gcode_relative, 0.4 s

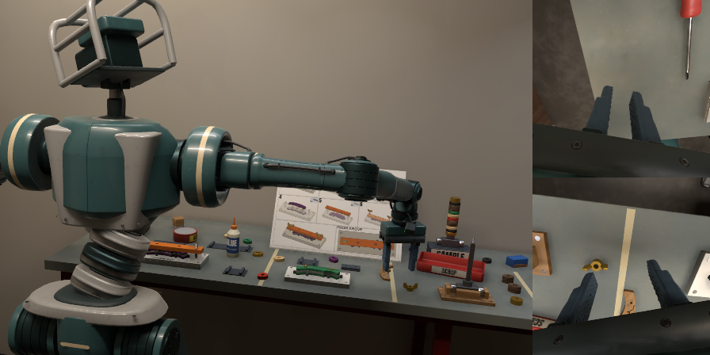R 321 -671 874, 1 0 -100, -33 94 0, 62. L 438 274 902, 0 -1 -100, -35 -94 1, 22. Base. Camera -1073 -529 1388, 96 16 -21, 17 -98 5

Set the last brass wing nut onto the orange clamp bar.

T1 G91 G1 X0.8 Y-37.5 Z-1.5 A0.3 B-0.1 C-9.6 S62.5
